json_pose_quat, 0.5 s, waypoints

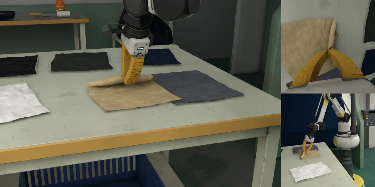R 563 340 883, 40 5 -92, 91 9 40, 1. Camera -357 584 1179, 90 -28 -34, -29 -96 0
{"arm": {"position": [0.563, 0.340, 0.883], "rotation": [0.134, 0.657, 0.726, 0.153], "gripper": 0.001}}

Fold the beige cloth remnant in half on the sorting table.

{"arm": {"position": [0.528, 0.336, 0.883], "rotation": [0.131, 0.659, 0.726, 0.147], "gripper": 0.000}}
